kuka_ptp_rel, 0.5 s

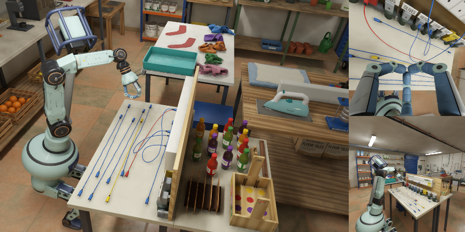R joints -42 -14 94 -40 77 147, 423 124 243, 49 -24 -84, -24 -96 14, 6, tips 0 -11 133, 10 6 132, -10 5 132. Torso joints 30. Base. Camera 792 -1214 1165, -9 79 -60, 98 17 8

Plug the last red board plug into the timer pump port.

PTP_REL {A1 14.90, A2 2.61, A3 -1.12, A4 2.71, A5 10.40, A6 13.55}
GRIP(6.2)
